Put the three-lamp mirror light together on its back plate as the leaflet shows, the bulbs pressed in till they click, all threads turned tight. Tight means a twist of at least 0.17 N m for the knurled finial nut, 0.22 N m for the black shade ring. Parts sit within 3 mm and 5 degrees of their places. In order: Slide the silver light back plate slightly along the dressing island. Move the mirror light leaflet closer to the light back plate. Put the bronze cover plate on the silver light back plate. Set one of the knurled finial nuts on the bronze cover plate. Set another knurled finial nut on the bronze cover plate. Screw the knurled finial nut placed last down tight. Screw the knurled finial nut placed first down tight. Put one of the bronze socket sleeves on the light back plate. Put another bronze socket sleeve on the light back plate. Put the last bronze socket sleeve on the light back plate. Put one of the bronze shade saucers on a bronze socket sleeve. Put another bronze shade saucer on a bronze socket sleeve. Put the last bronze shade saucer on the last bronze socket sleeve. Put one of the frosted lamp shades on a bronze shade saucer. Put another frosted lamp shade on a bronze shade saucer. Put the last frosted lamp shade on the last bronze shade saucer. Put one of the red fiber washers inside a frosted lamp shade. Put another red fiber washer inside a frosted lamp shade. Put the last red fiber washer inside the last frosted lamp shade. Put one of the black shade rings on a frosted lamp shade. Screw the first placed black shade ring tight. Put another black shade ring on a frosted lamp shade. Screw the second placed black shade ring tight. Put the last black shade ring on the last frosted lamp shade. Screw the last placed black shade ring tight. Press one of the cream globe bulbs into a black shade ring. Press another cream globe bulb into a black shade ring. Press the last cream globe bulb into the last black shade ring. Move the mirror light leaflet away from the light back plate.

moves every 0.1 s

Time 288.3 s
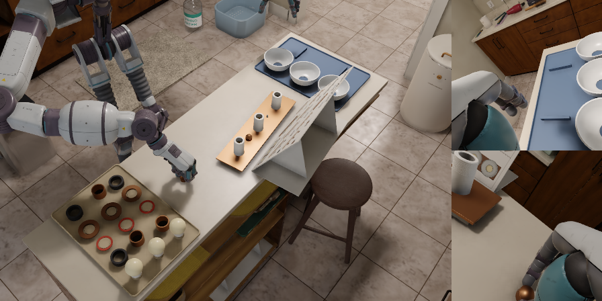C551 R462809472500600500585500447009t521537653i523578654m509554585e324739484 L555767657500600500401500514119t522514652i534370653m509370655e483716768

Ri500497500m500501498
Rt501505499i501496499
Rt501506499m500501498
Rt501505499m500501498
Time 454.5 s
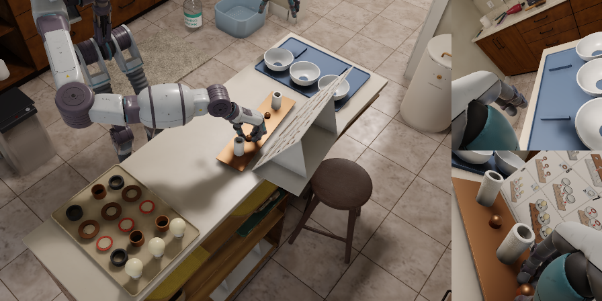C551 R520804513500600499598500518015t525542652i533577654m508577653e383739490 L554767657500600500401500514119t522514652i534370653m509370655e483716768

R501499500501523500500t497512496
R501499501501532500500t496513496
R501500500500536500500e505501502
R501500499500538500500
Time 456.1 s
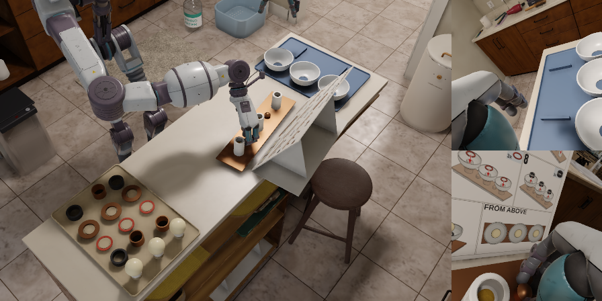C551 R520803513500600500524500403012t514543652i534577654m509573653e403745503 L554767657500600500401500514119t522514652i534370653m509370655e483716768

hold
Rt507506499i499496499m500499500
Rt499500500i500500499m500501500
Rt500499500i500501500
Rm500501500
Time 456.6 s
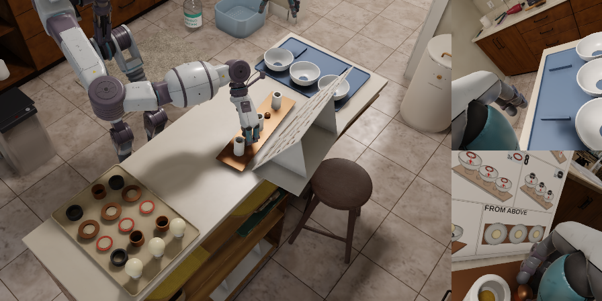C551 R520803513500600500524500403015t512540652i534578654m508575653e404745503 L555767657500600500401500514119t522514652i534370653m509370655e483716768

Rt502500500i500501500m500501500
Rt502499500i500502500m500502500
Rt503498500m500503500
Rm500503500
hold
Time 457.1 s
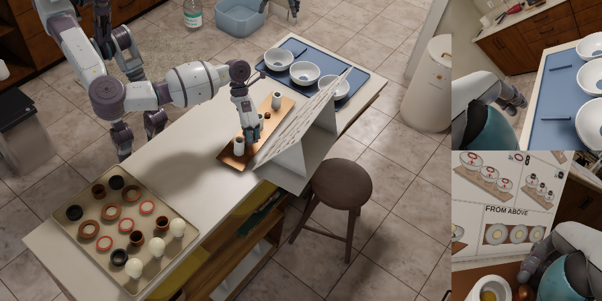C551 R521803513500600500524500403020t514538652i534580654m508578653e404745503 L555767657500600500401500514119t522514652i534370653m509370655e483716768

Ri500499500m500500499
R500500500500487500500i500499500m500499500
R500500500500466500500t499500500i500500501e471491480
R498500499500451500500i500501500
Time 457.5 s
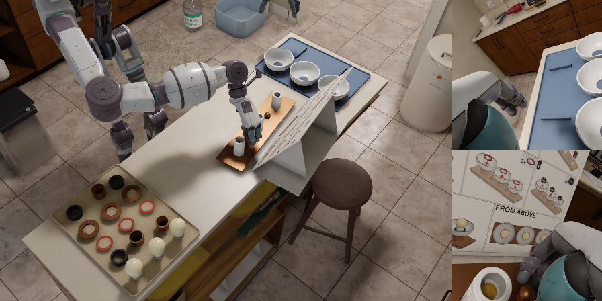C551 R521804514499600500535500406020t515538652i534579654m508578653e399744500 L555767657500600500401500514119t522514652i534370653m509370655e483716768

R497500499501446499500t504499501m501503502e457487474
R498500499502459499500t507499501i500497500
R499499499502480498500
Ri500496500m500501500
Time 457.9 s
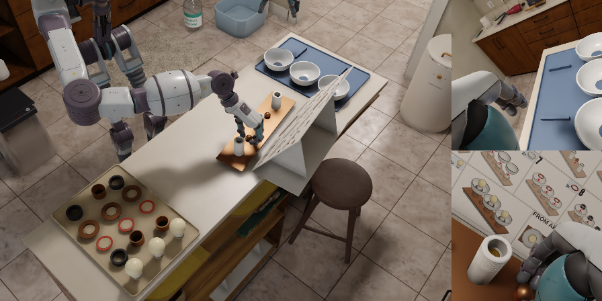C551 R520803513500600499584500446022t520536653i534578655m509581655e387740493 L554767657500600500401500514119t522514652i534370653m509370655e483716768

R501501501501499499500t501502500i499500500m500499500
R500500501t502513497i499495498m499493498
R499500500500500500500t503522494i498491497m499489496
Rt502519494
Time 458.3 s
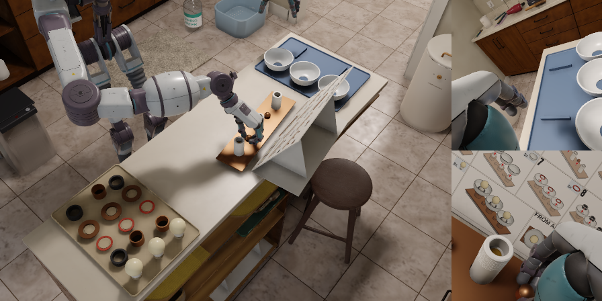C551 R520803513500600500585500447017t521540653i533576654m509577654e387740492 L555767657500600500401500514119t522514652i534370653m509370655e483716768

Rt501515496m500494498
R501500499500507500500t501517494i499490497m500493497
R501500499500517500500t502520493i499489497m500491497
R501500499500524500500t502524492i498488496m499490496e517503508
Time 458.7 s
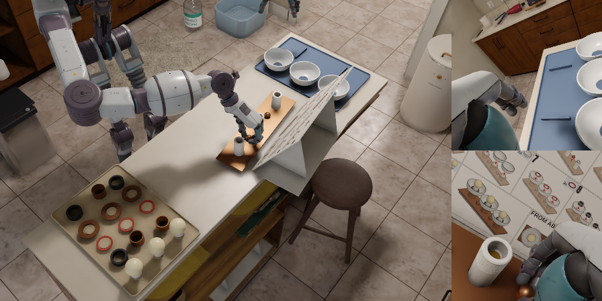C551 R520804514500600500581500441015t521540653i534575654m509577654e388742494 L554767657500600500401500514119t522514652i534370653m509370655e483716768

R501500499499527501500t504525491m499489495
R501500499499527501500t506527490i497487496m499488495
R500499499499527501500
R500499499499528501500t510527491i498489496m499487495e524503515
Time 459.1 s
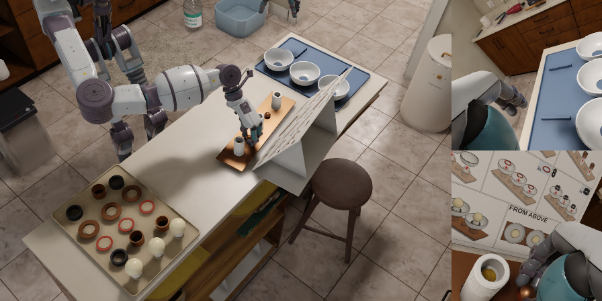C551 R521804514501600500551500414013t515541652i534573654m509577654e397744498 L555767657500600500401500514119t522514652i534370653m509370655e483716768

R500499498499528501500
R499499498499521501500t514527491
hold
hold
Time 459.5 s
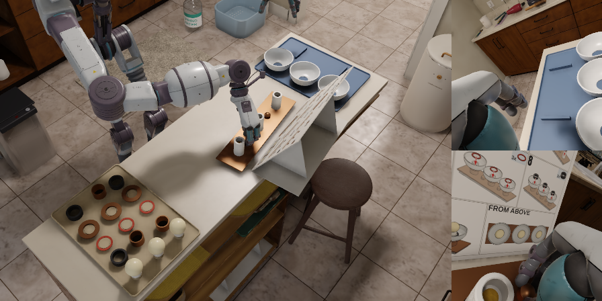C551 R521804514500600500525500403012t514542652i535572654m508577654e404746503 L555767657500600500401500514119t522514652i534370653m509370655e483716768

R499499498500501500500t515526491i497489496
hold
hold
Rt515527490m500487494
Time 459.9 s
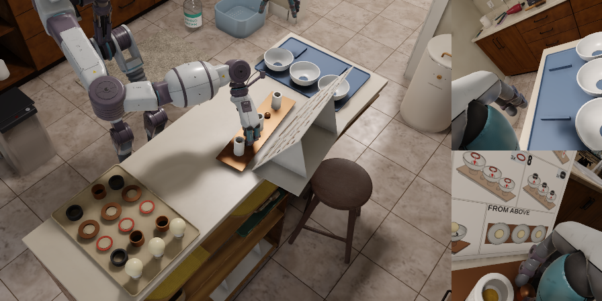C551 R521804514500600500525500403012t515542652i535573654m508577654e404746503 L555767657500600500401500514119t522514652i534370653m509370655e483716768

Rt514524492i497489496m500488495
Rt506511497i498495498m500494498
Rt499500500i500500499m499500500
Ri500501500m500501500
Rt501500500m500501500
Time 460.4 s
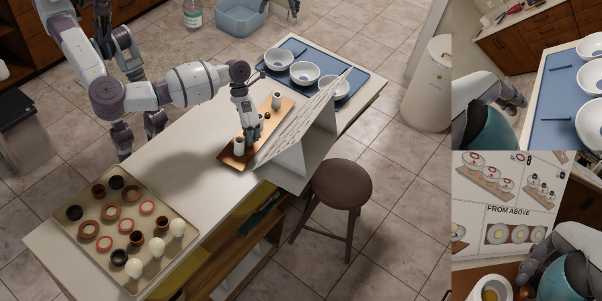C551 R521803514500600500524500403016t514540652i535574654m508578654e404745503 L555767657500600500401500514119t522514652i534370653m509370655e483716768

Rt501500499i500501500
Rt501499500i500502500m500502500
Rt502495500i500506500m500506500
Rt505494500i499508500m500505500
Rt506495500
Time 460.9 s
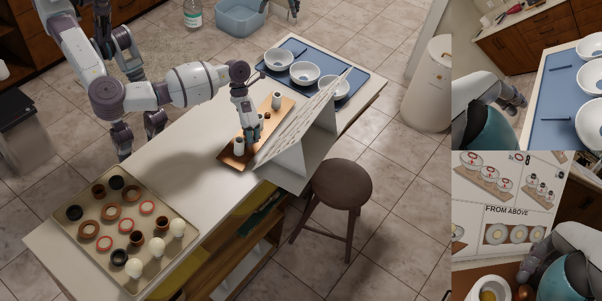C551 R520803513500600500524500403026t517535652i535580654m508583654e404745503 L555767657500600500401500514119t522514652i534370653m509370655e483716768

Rt504498501i499502501m501500500
hold
hold
hold
Rt501500500
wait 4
Ri499500499
hold
hold
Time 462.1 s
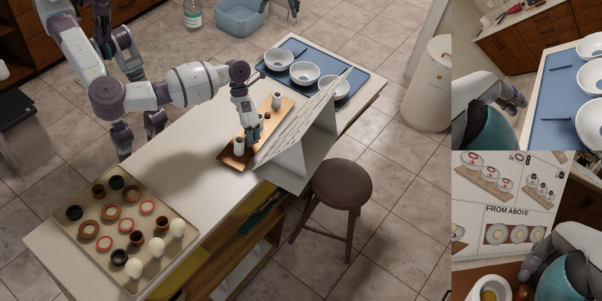C551 R521803513500600500524500403029t521533653i533582654m509583654e404745503 L555767657500600500401500514119t522514652i534370653m509370655e483716768

Ri500501500
hold
Ri501500501
hold
hold
hold
hold
hold
hold
Ri499500499
hold
hold
hold
Ri501500501
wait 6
Ri499500499
hold
hold
hold
Ri501500501
hold
hold
hold
hold
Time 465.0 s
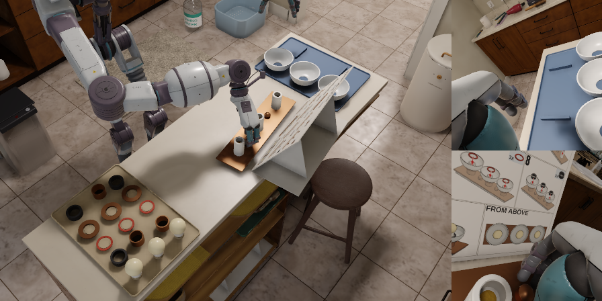C551 R521803513500600500524500403029t521533653i534582655m509583654e404745503 L555767657500600500401500514119t522514652i534370653m509370655e483716768

R500488500
R499475500e501486496
R495461498e498479492
R487457497t500499500i500502500m500502500e492478489
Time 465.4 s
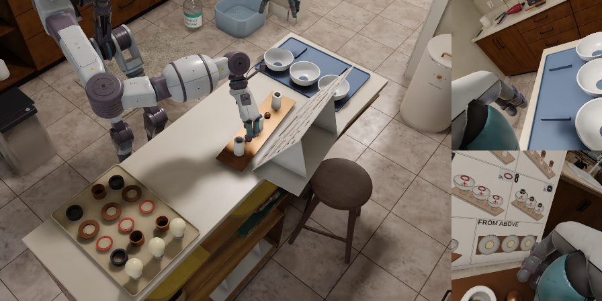C551 R519792513500600500524500403029t521533653i534582655m509583654e403741501 L555767657500600500401500514119t522514652i534370653m509370655e483716768

R473461494t500495500i500505500m500505500e479483483
R458472492t500492500i500508500m500508500e467489479
R449487489500501501500t500490500i500510500m500510500e458497477
R446495488t500492500i500508500m500508500e454500478
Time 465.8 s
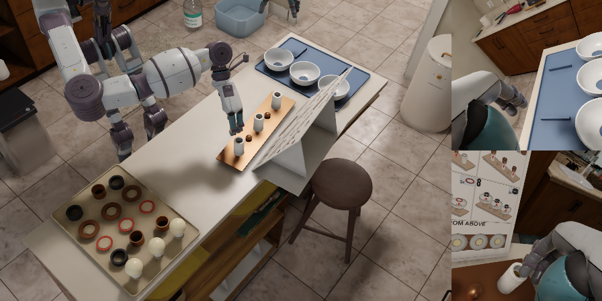C551 R502782510501600499524499403048t521524653i534592655m509593654e391736493 L554767657500600500401500514119t522514652i534370653m509370655e483716768

R445502486e451503480
R446502484e448502482
R447503482e447501484
R447503480e446500487
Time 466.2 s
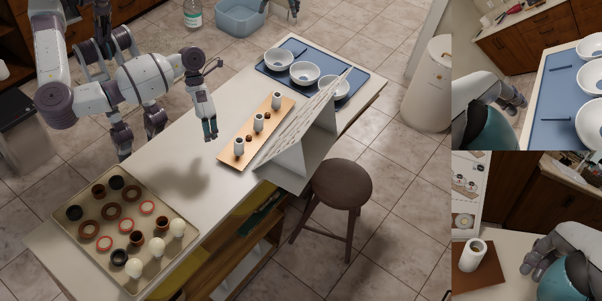C551 R483782504501600499524499403054t521521653i534595655m509595654e370736486 L555767657500600499401500514119t522514652i534370653m509370655e483716768

R448504478e444500489
R449503476e444497492
R450504475e443497494
R451503474e443495497
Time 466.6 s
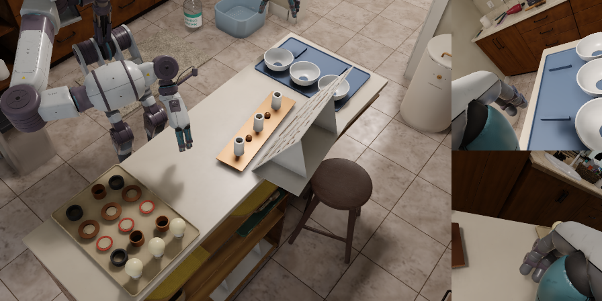C551 R459784494500600499524499403054t521521653i534595655m509595654e346736482 L555767657500600499401500514119t522514652i534370653m509370655e483716768

R452503474e443495499
R452502473e442493502
R451503472e443493505
R452502471500501500500e443491508
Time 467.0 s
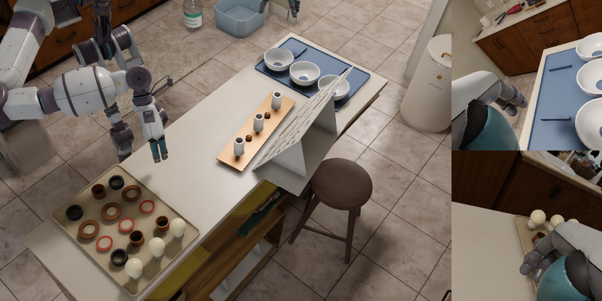C551 R439785482500600499524499403054t521521653i534595655m509595654e322733483 L555767657500600499401500514119t522514652i534370653m509370655e483716768

R452504472e444492511
R453502472e445490513
R452503472e446490516
R452503472e448489518
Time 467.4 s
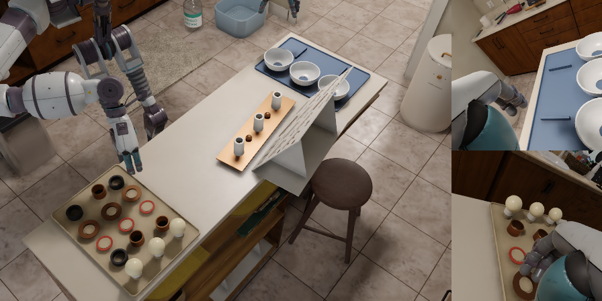C551 R419786471500600499523499403054t521521653i534595655m509595654e299730489 L555767657500600499401500514119t522514652i534370653m509370655e483716768

R452502471e450488520
R453503472e453489521
R455502473e458489521
R459502476e464489520
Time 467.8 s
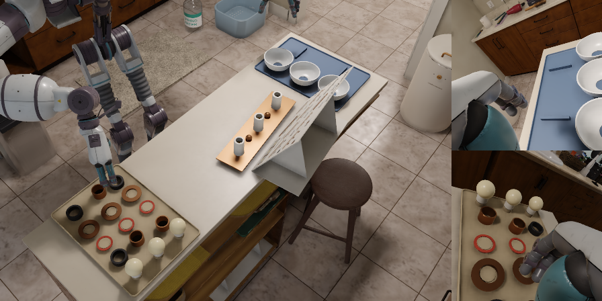C551 R400788460500600500523500403054t521521653i534595655m509595654e280725497 L554767657500600500401500514119t522514652i534370653m509370655e483716768

R469502481
R479501487
R490501494
R497500498500501500500
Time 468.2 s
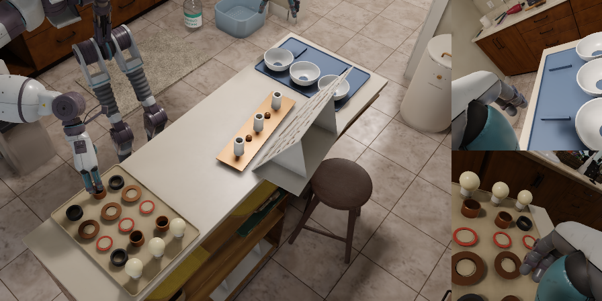C551 R392788455500600500523500403054t521521653i534595655m509595654e272722502 L554767657500600500401500514119t522514652i534370653m509370655e483716768

hold
hold
hold
hold
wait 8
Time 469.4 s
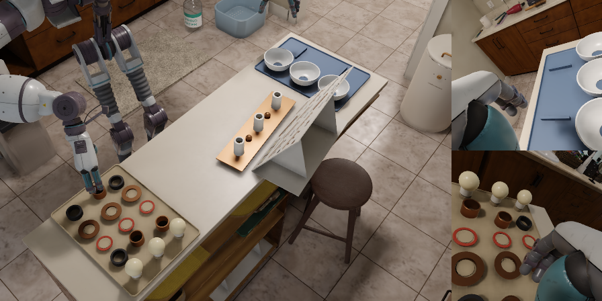C551 R392788455500600500522500403054t521521653i534595655m509595654e272722502 L555767657500600500401500514119t522514652i534370653m509370655e483716768

R498509500500504500500
R497518501500508500500
R496526501500512500500
R497527501500512500500
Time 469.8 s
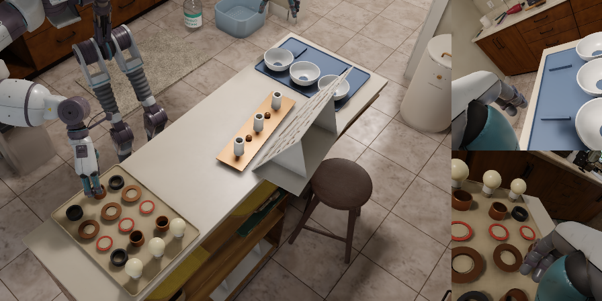C551 R391795455500600500510500400054t521521653i534595655m509595654e274725501 L555767657500600500401500514119t522514652i534370653m509370655e483716768

R497525500500509500500
R498521501
R499517501
R500515501
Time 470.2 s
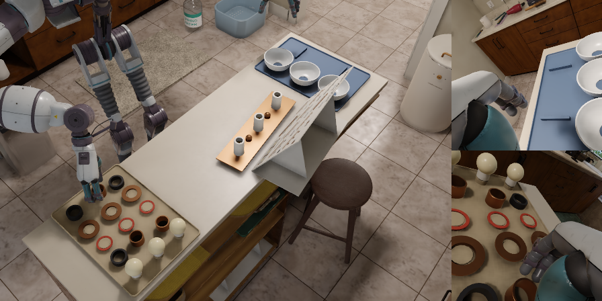C551 R391804456500600500505500400054t521521653i534595655m509595654e276728501 L555767657500600500401500514119t522514652i534370653m509370655e483716768

R500509499
hold
R500500500
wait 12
Rt500502500i500498500m500499500
Rt500506500i500494500m500496500
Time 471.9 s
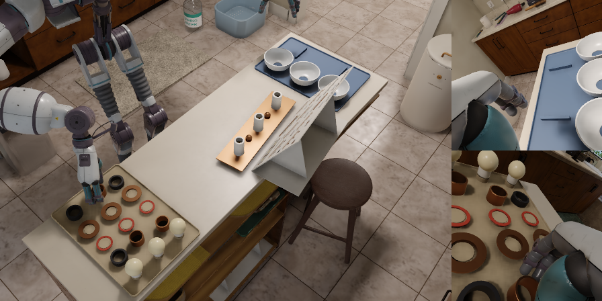C551 R391806456500600500505500400054t521521653i534595655m509595654e276729500 L555767657500600500401500514119t522514652i534370653m509370655e483716768

Rt500509500i500491500m500493500
Rt500511500m500490500
Rt500504500i500493500m500495500
Rt500500499i499497500m500500499
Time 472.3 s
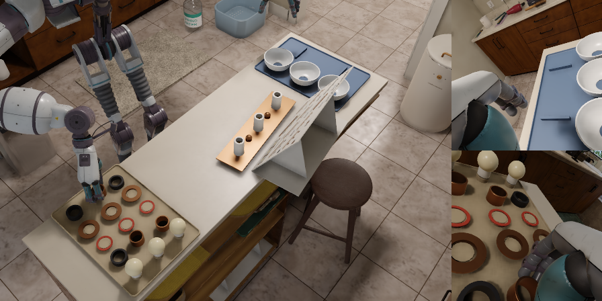C551 R391805456500600500505500400039t521528654i534587655m509589655e276729500 L555767657500600500401500514119t522514652i534370653m509370655e483716768

Rt501505499i499496499m500498499
Rt501511498i499495498m500496499
Rt501512498
Ri499494499m499496499
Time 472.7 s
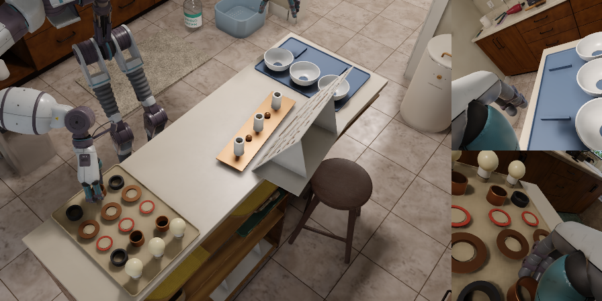C551 R391806456500600500505500400038t521528653i534586655m509588654e276729500 L555767657500600500401500514119t522514652i534370653m509370655e483716768

hold
Ri499493499m500495499
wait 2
Rt501511498
Rt501512498
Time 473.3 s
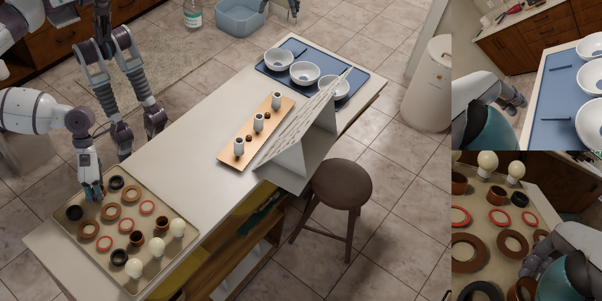C551 R391806456500600500505500400038t521529653i534586655m509588654e276729500 L555767657500600500401500514119t522514652i534370653m509370655e483716768

hold
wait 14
R501487501e500493499
R505474503
R516465510
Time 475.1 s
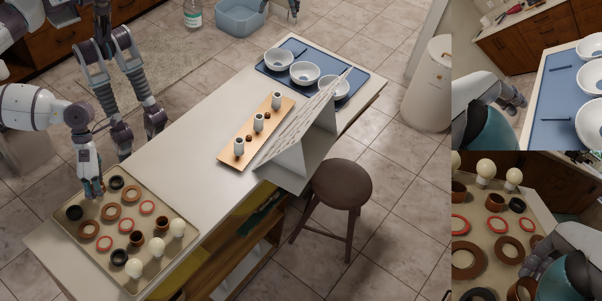C551 R392799456501600500504500400038t521529653i534586655m509588655e276727500 L554767657500600500401500514119t522514652i534370653m509370655e483716768

R528466519500498501500
R540471525500493501500
R546481529501488501500e532502483
R549489531501486500500e535504483
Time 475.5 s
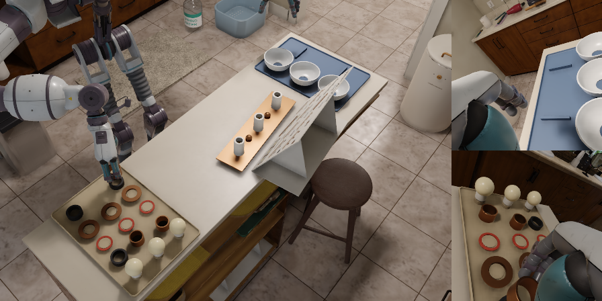C551 R406789465500600500513500401038t521529653i534586655m509588655e286728494 L555767657500600500401500514119t522514652i534370653m509370655e483716768

R548492531500487500500e538505483
R548496532500489500500e541509484
R549496532500489500500e544508485
R549497532501489500500e545508487
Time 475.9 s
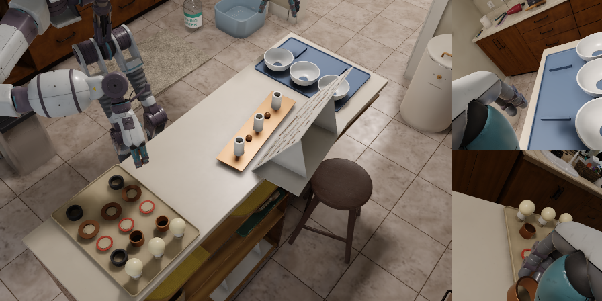C551 R428786480499600500532500405038t521529653i534586655m509588655e303730488 L554767657500600500401500514119t522514652i534370653m509370655e483716768

R548499532501489500500e546508488
R549497531500490499500e547507490
R548497531500490499500e548507492
R548496531500490499500e549505494
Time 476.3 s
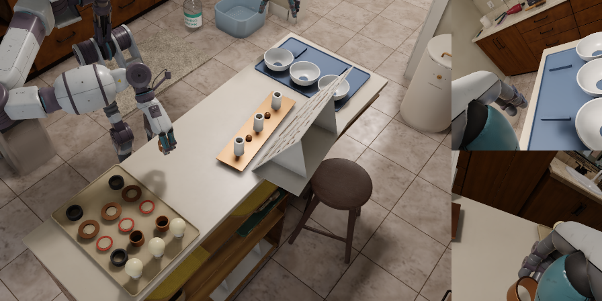C551 R448785493500600500545500411038t521529653i534586655m509588655e322733483 L555767657500600500401500514119t522514652i534370653m509370655e483716768

R548498532500489500500e549505496
R549497532500489499500e551504499
R549497532500490499500e549503500
R548498532500490499500e549503502
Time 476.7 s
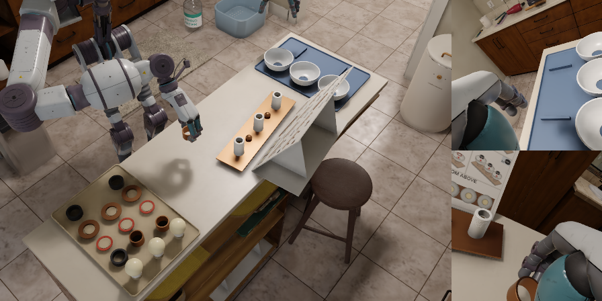C551 R466785504500600500557500418038t521529653i534586655m509588655e343735482 L555767657500600500401500514119t522514652i534370653m509370655e483716768

R548497531500489500500e549502504
R548497531500489500500e548502507
R548497532501490499500e547501509
R548497532500490499500e547500510
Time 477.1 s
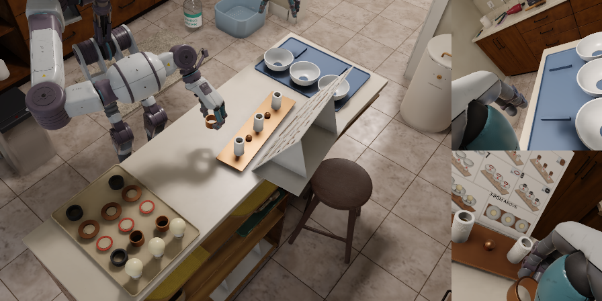C551 R489783519499600500570501428038t521529653i534586655m509588655e364735484 L555767657500600500401500514119t522514652i534370653m509370655e483716768

R548498532500489499500e546500512
R548497531500489499500e545500514
R548496531500490499500e544499516
R548498532500490499500e544499517
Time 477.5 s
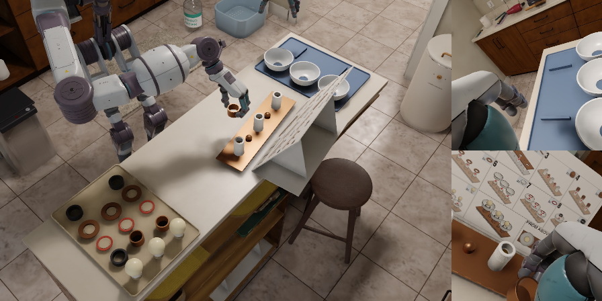C551 R509782531499600500580501440038t521529653i534586655m509588655e384735490 L555767657500600500401500514119t522514652i534370653m509370655e483716768

R548497532500489499500e543498519
R548497531500489499500e542498521
R548496531500490498500e541498523
R548497531500490499500e540498525
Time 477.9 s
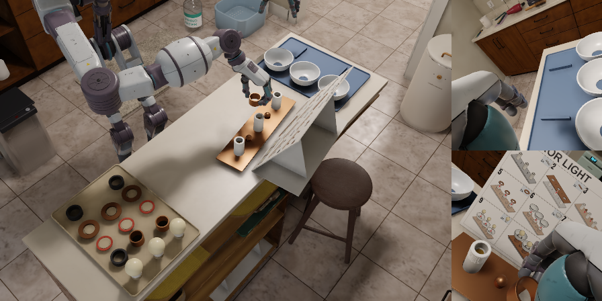C551 R529781544499600500588501452038t521529653i534586655m509588655e402734499 L555767657500600500401500514119t522514652i534370653m509370655e483716768

R547498531500490499500e539497526
R544497528500490499500e535497526
R538498524501492498500e529498523
R528498517501494498500
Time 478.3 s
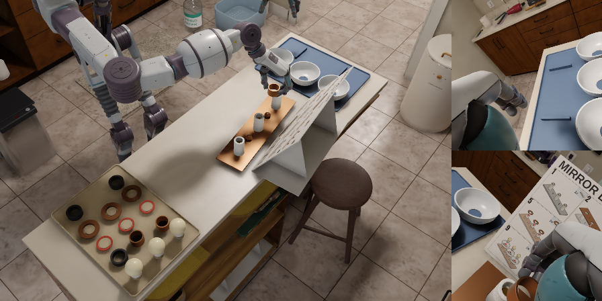C551 R545780555499600500593501463038t521529653i534586655m509588655e418732510 L555767657500600500401500514119t522514652i534370653m509370655e483716768

R517500510500496499500
R507500504
hold
hold
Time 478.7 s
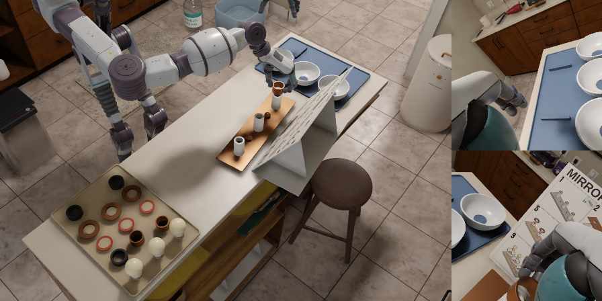C551 R549780557499600500594500467038t521529653i534586655m509588655e421732513 L555767657500600500401500514119t522514652i534370653m509370655e483716768

hold
hold
hold
Rt500512498m499494498
hold
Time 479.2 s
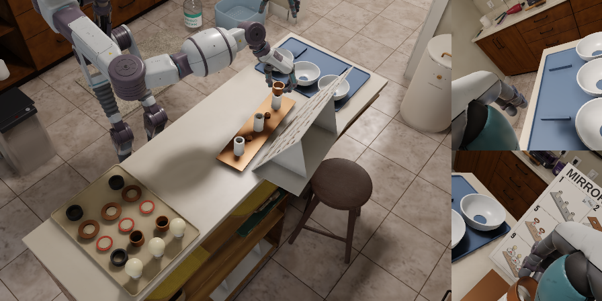C551 R549780557500600500594500467038t521529653i534586655m509588654e421732512 L555767657500600500401500514119t522514652i534370653m509370655e483716768

hold
hold
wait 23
R500506500
R500512501
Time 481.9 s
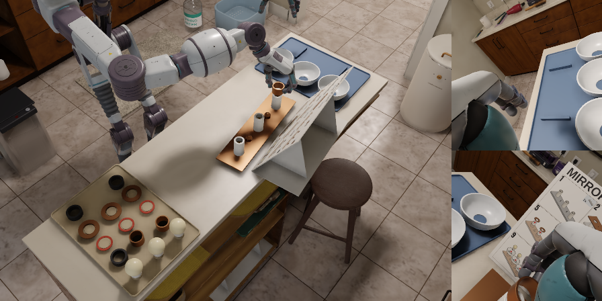C551 R549782557500600500594500467038t521529653i534586655m508588654e421732513 L555767657500600500401500514119t522514652i534370653m509370655e483716768

R500515501
R501513500
R500516500
R500521500
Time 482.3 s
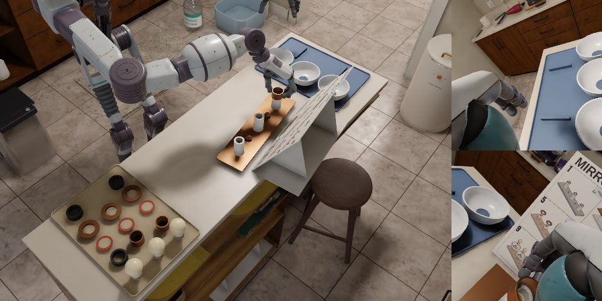C551 R549788557500600500594500467038t521529653i534586655m508588654e421736513 L555767657500600500401500514119t522514652i534370653m509370655e483716768

R500526500e498512501
R500526500e498511502
R500525500e498512502
R500522500e498511503
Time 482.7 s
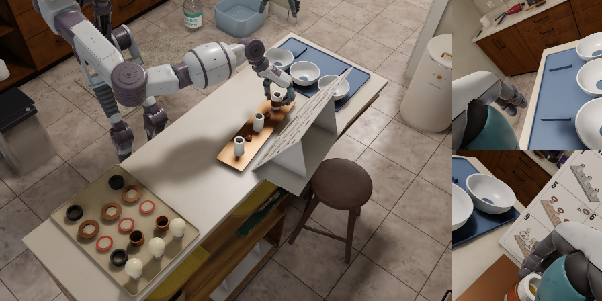C551 R550799557500600500594500467038t521529653i534586655m508588654e420741514 L555767657500600500401500514119t522514652i534370653m509370655e483716768

R499515500
R500504500
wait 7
Rt500507499i500496499m500497499
Rt500501500i500499500m500499500
Rt500499500i500501500m500501500
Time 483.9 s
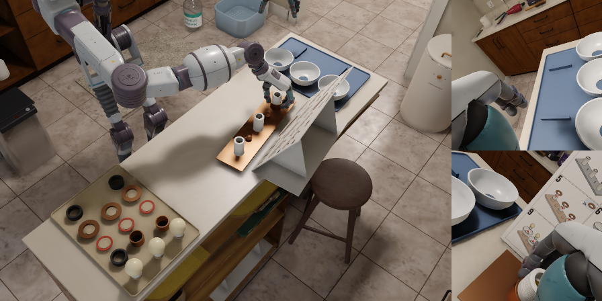C551 R549801557500600500594500467040t520527654i534587655m508588654e420743515 L555767657500600500401500514119t522514652i534370653m509370655e483716768

hold
Rt500499500i500501500m500501500
Ri500501500m500501500
Rt500496500i500505500m500505500
Rt501493500i500509500m500508500
Rt501494500m500506500
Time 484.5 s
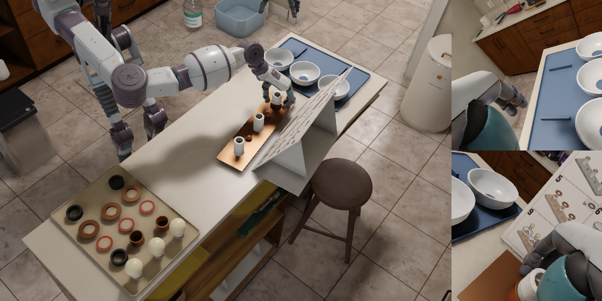C551 R549801557500600500594500467053t521522654i534594655m509595654e420743515 L555767657500600500401500514119t522514652i534370653m509370655e483716768

Ri500504500m500502500
Rt500499500
hold
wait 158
R500488500
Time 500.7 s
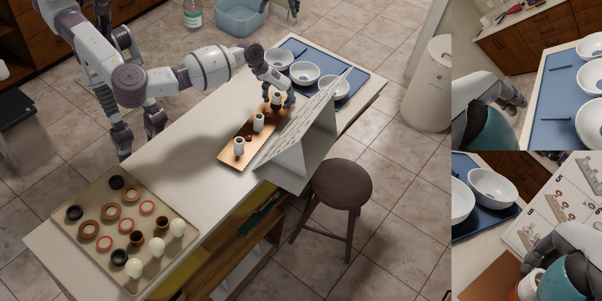C551 R549801557500600500594500467056t521520654i534596655m509596654e420743515 L555767657500600500401500514119t522514652i534370653m509370655e483716768

R500474500
R499460498e501479493
R495457494e498476490
R485464481500498500500e484480480
